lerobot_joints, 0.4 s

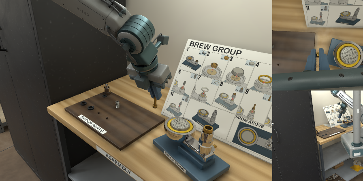R joints -50 51 -64 104 84 56 93, 643 121 153, 37 27 -89, 60 -80 0, 6. Torso joints 574. Camera 412 -429 468, 26 85 -45, 96 -29 0
{"j1.pos": -50.4, "j2.pos": 50.9, "j3.pos": -63.9, "j4.pos": 103.7, "j5.pos": 83.9, "j6.pos": 55.8, "j7.pos": 92.7, "grip.pos": 5, "t1.pos": 573.5}

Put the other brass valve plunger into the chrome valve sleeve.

{"j1.pos": -41.8, "j2.pos": 51.4, "j3.pos": -66.8, "j4.pos": 100.3, "j5.pos": 82.8, "j6.pos": 57.5, "j7.pos": 97.8, "grip.pos": 0, "t1.pos": 573.5}
